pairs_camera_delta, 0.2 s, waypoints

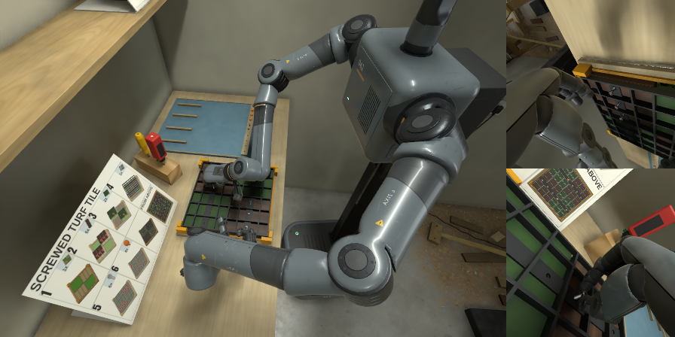R -155 61 991, -15 36 92, -97 -25 -6, 0, tips 16 35 123, 24 56 125, 6 44 71, -13 41 63. L -55 182 794, -1 -60 80, -77 -51 -39, 94, tips 17 8 123, 29 -101 125, 6 -103 125, -13 -40 67. Base. Camera 1726, 0 -63 -77

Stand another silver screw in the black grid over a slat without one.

R: position x=+1 y=+1 z=+2 grip=+1 thumb thumb_x=+1 thumb_y=+2 thumb_z=-1 index index_x=+0 index_y=-3 index_z=-1 middle middle_x=+0 middle_y=+0 middle_z=+0 ring ring_x=+0 ring_y=+0 ring_z=+0 | L: position x=+0 y=+0 z=+0 grip=+1 thumb thumb_x=+0 thumb_y=+0 thumb_z=+0 index index_x=+0 index_y=+0 index_z=+0 middle middle_x=+0 middle_y=+0 middle_z=+0 ring ring_x=+0 ring_y=+0 ring_z=+0 | base forward=+0 left=+0 turn_left=+0.0
